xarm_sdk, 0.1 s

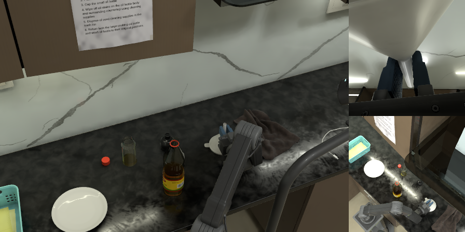R 442 -306 105, 99 -12 0, 12 99 -3, 17. Camera -607 398 1336, 67 -30 -68, -40 -92 2
arm.set_servo_cartesian([441.8, -305.7, 105.2, -87.1, 88.5, -93.8])
arm.set_gripper_position(157)

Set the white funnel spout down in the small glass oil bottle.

arm.set_servo_cartesian([449.9, -287.0, 127.1, -87.0, 78.4, -89.2])
arm.set_gripper_position(3)
